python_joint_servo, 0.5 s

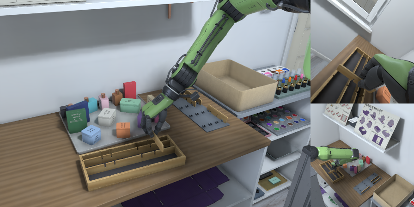R joints -51 68 105 -14 65, 292 -429 105, 4 -2 -100, 100 4 4, 0, tips 14 40 125, 21 55 126, 4 55 127, -10 40 66. Torso joints 864. Base. Camera 605 319 662, -34 -81 -48, -93 38 2
arm.servo_j([-0.888, 1.186, 1.831, -0.251, 1.136])
arm.gripper.move(0.000)
arm.move_thumb(0.014, 0.040, 0.125)
arm.move_index(0.021, 0.055, 0.126)
arm.move_middle(0.004, 0.055, 0.127)
arm.move_ring(-0.010, 0.040, 0.066)
torso.move(0.864)
base.move(0.000, 0.000, 0.000)

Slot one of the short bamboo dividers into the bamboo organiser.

arm.servo_j([-0.886, 1.182, 1.825, -0.245, 1.131])
arm.move_thumb(0.014, 0.046, 0.123)
arm.move_index(0.021, 0.051, 0.126)
arm.move_middle(0.004, 0.052, 0.125)
torso.move(0.833)
base.move(0.000, 0.000, -0.001)
